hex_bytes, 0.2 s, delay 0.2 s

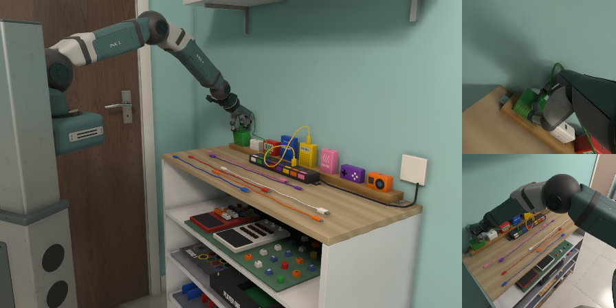R 42 300 1588, 0 97 24, 80 -14 58, 5, tips 20 33 107, 18 60 108, 7 45 62. Base. Camera 376, 0 24 97, 100 -1 0

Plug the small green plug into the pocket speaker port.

80A80F7A8800800800ECE800800800800800800800800800800800800
